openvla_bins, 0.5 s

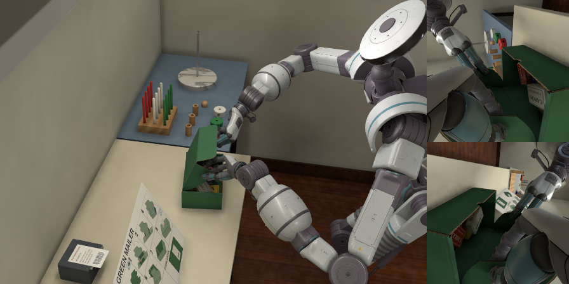R -18 0 2143, -88 42 21, 10 61 -79, 0, tips 22 49 152, 30 68 155, 6 68 152. L -29 121 1978, -87 29 40, -17 59 -79, 0, tips 23 -50 151, 29 -70 155, 6 -72 152. Base. Camera 2243, 3 -80 -60

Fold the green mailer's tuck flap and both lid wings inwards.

143 146 150 128 128 128 0 128 128 128 128 127 128 129 129 129 142 156 138 128 128 128 0 128 128 128 128 128 128 128 128 128 128 128 128
